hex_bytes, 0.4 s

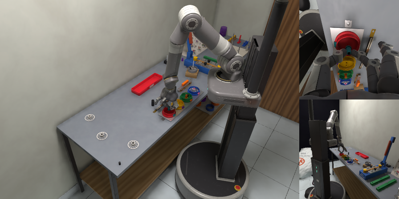R 136 1072 1264, 4 98 19, -77 -10 63, 10, tips 0 -18 175, 30 95 176, 0 15 178, -30 95 176. Base. Camera 1949, 0 62 78, 100 0 0

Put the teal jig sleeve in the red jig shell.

8237E08C48278037FBFFF800800800800800800800800800800800800800800800
